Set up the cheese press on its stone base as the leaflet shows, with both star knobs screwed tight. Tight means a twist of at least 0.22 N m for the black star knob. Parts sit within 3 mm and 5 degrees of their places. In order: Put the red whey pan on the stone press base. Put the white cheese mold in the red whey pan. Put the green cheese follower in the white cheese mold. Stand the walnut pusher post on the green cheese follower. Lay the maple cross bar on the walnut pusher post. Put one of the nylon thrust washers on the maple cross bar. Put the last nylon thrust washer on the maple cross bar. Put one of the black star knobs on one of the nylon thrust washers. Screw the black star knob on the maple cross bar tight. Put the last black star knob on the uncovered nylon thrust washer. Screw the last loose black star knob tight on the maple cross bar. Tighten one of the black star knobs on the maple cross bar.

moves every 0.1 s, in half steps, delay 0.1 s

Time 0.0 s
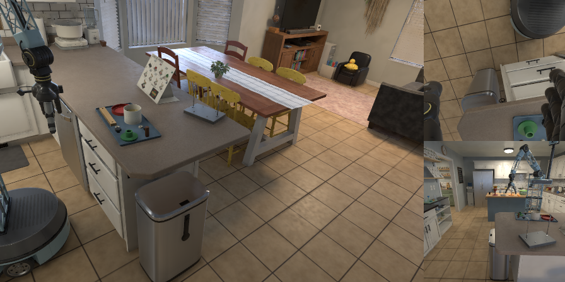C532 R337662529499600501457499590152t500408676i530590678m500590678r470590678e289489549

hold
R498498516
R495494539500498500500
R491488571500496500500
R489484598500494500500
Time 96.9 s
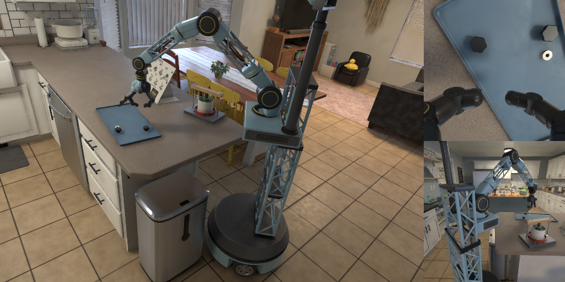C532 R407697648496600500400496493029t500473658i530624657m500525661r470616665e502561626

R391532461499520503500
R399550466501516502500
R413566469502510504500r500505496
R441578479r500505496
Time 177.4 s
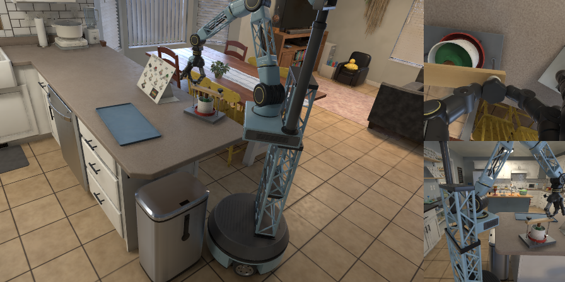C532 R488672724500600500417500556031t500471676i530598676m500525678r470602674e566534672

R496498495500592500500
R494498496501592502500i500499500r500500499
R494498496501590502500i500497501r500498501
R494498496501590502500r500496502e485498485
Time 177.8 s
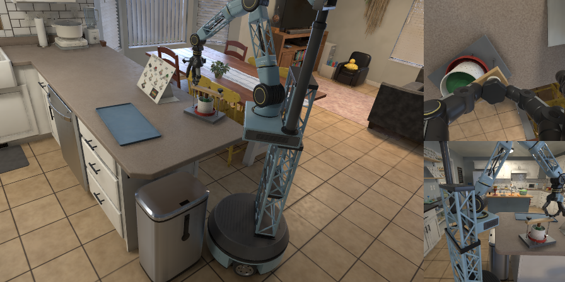C532 R489672723500600500474500596031t500471676i530597675m500525678r470602673e562534667

R495500498501588502500t500514495r500495502
R495498498501586502500
R493498499500586500500m500481493r500497501
R493498499500586500500m500480493r500497501
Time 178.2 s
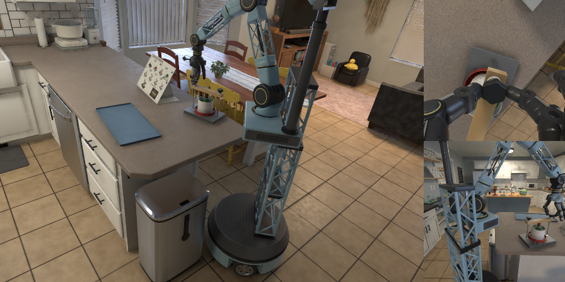C532 R489672723500600500540500592031t500471676i530595676m500526678r470597675e559533663

R496498500501586502500
R496498500501586502500
R496498500499586503500
R496498500498586501500e488500488
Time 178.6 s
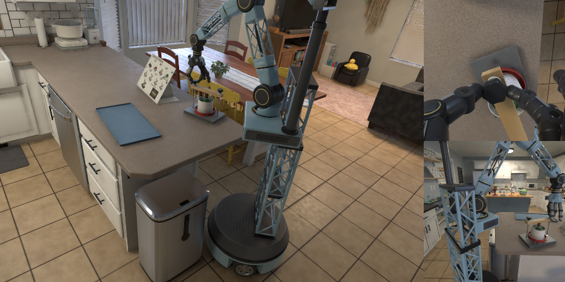C532 R489672723500600500588500548031t500472675i530595676m500526678r470595676e555533659

R496498500500586500500
R498500501500586500500
R497498499501578502500
R497498499501564502500
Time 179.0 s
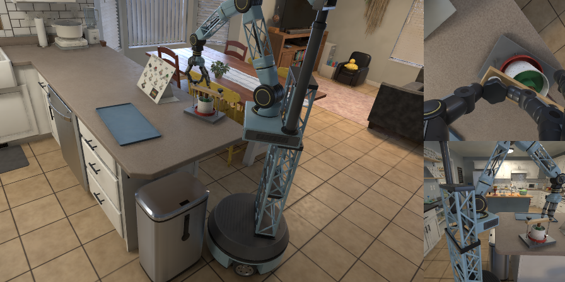C532 R488672723500600500599500484031t500472675i530595676m500526678r470595676e551533656

R500498500500538500500
R500498500500514500500
hold
hold
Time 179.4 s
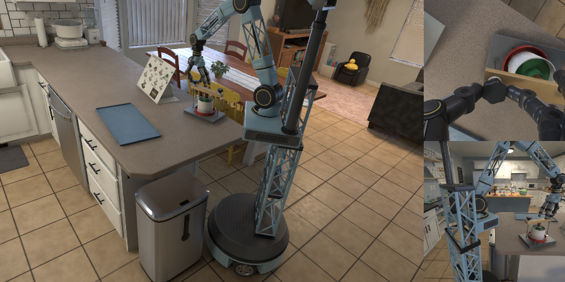C532 R488672723500600500592500460031t500472675i530595676m500526678r470595676e549533654

hold
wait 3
R500496500500498500500t500509498m500486496
R500496500500496500500t500502499m500497499
R500498500501488502500t500499500m500501500
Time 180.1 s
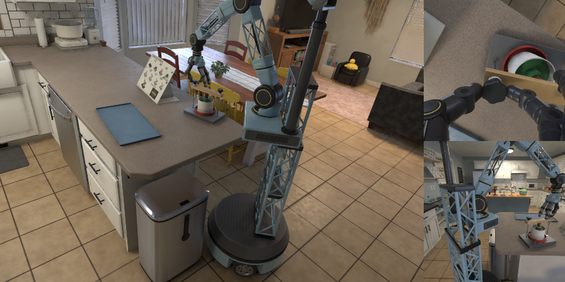C532 R488672723501600500592499462032t500471676i530595676m500526678r470595676e549533654

R500498500501476502500
R500498500500450500500t500499500e514498514
R500500500500424500500t500499500m500501500
R501500502500412500500t500496500m500503500
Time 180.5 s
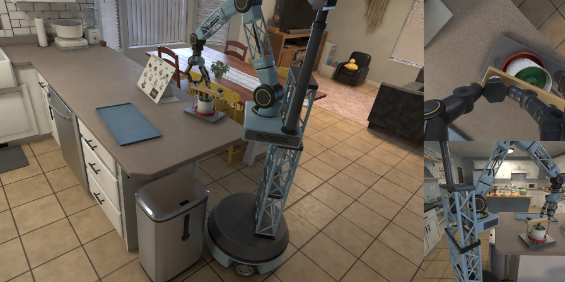C532 R488672723500600500599500490035t500470676i530595676m500529679r470595676e551533655

R500500500502412499500t500494500i500512494m500506500r500512494
R500500500502412499500i500520489m500505499r500517491
R500500500500412500500t500497500i500520488m500502499r500517490e519502520
R500500500500412500500i500516489r500516489
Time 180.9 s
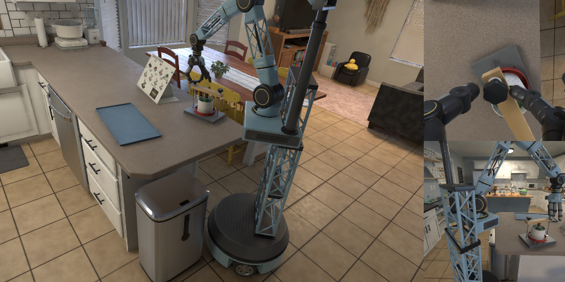C532 R488672723500600500584500554046t500465676i530609669m500534678r470607670e554533658

R501500502500412500500i500511491r500513490
R499498498499412498500i500508494r500510493
R499500498499414498500i500505496r500506495
R498500501500414500500e520502522
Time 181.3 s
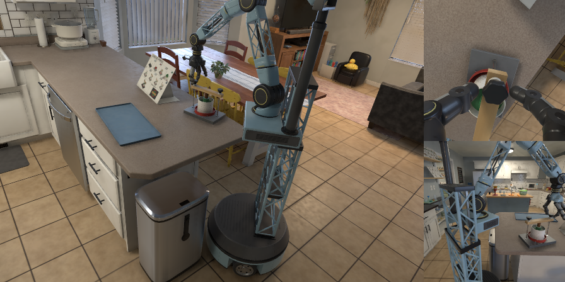C532 R488672723500600500539500592046t500464676i530622659m500534678r470621659e558533662

R500500500500412500500
R503500501500412500500r500501499
R499500498500412500500
R497500499500412500500
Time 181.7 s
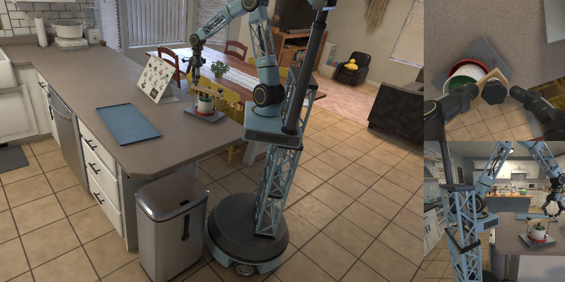C532 R488672723500600500465500594046t500464676i530625657m500534678r470624657e562533667

R500500500502412499500e521504524
R500500500500414500500
R502500499500412500500
R499500498499408498500
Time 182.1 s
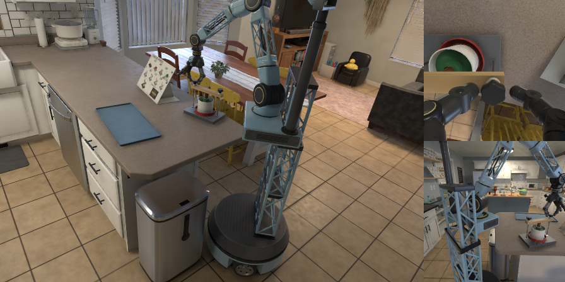C532 R488672723500600500414500551046t500464676i530625657m500534678r470624657e566534671

R499500498501408497500
R500500500500408500500
R502500499500408500500e527510530
R502500499500408500500
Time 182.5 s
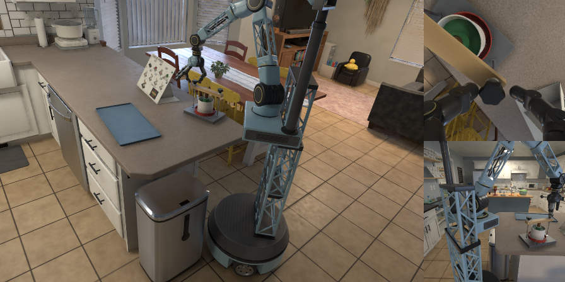C532 R488672723500600500402500482046t500464676i530625657m500534678r470624657e570536676

R500500500500410500500
R500500500500410500500
R500500500502408499500
R500500500502408499500e526518537
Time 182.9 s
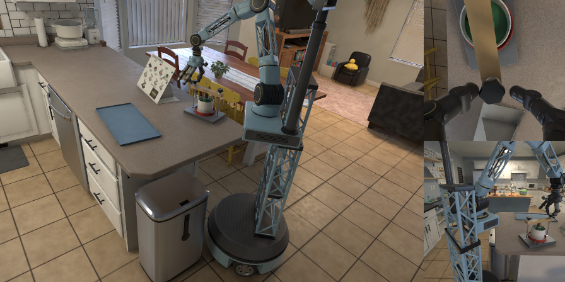C532 R488672722500600500436500423046t500464676i530625657m500534678r470624657e576538682

R500500500499408498500
R502502499499408498500
R500502500500408500500
R502500499500414500500
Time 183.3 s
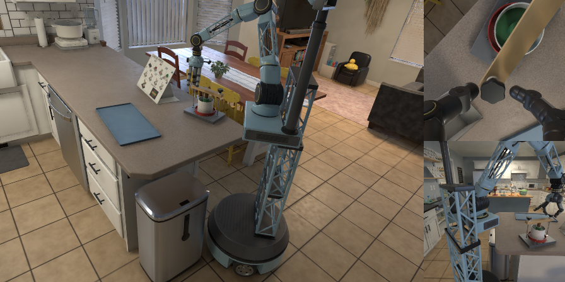C532 R488672722500600500503500400046t500464676i530625657m500534678r470624657e581542690

R502500499500428500500e525524533
R500500500500448500500
R500500500500474500500
hold
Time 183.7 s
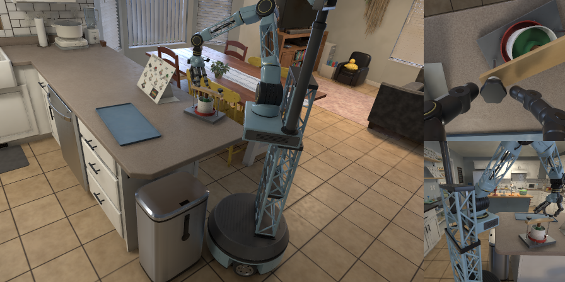C532 R488672723500600500549500413046t500464676i530625657m500534678r470624657e587547697

hold
hold
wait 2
R499502498
hold
